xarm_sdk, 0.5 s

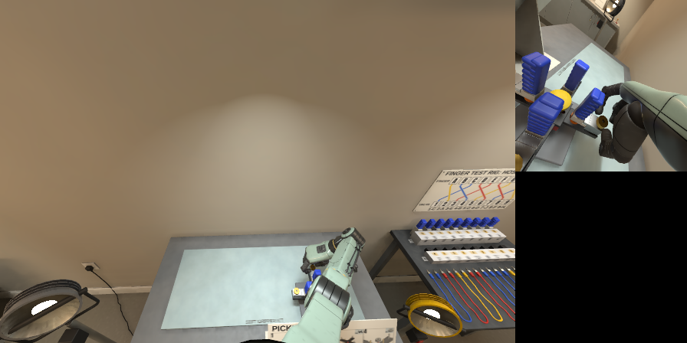R 570 -226 111, 0 1 -100, 3 100 1, 8, tips 8 37 128, 38 75 130, 8 54 90, -13 49 79. Base. Camera 117 6 1010, 80 5 -60, 7 -100 0
arm.set_servo_cartesian([570.1, -226.5, 110.8, 179.7, 0.1, 178.4])
arm.set_gripper_position(58)
arm.move_thumb(8.0, 37.4, 128.1)
arm.move_index(38.1, 75.2, 130.5)
arm.move_middle(8.2, 53.6, 89.6)
arm.move_ring(-13.4, 49.2, 78.8)
base.move(0.0, 0.0, 0.0)

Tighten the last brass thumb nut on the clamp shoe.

arm.set_gripper_position(2)
arm.move_thumb(13.3, 44.1, 127.2)
arm.move_index(33.4, 68.3, 128.8)
arm.move_middle(8.2, 53.6, 89.3)
arm.move_ring(-13.4, 49.2, 78.1)
base.move(0.1, 0.0, 0.0)
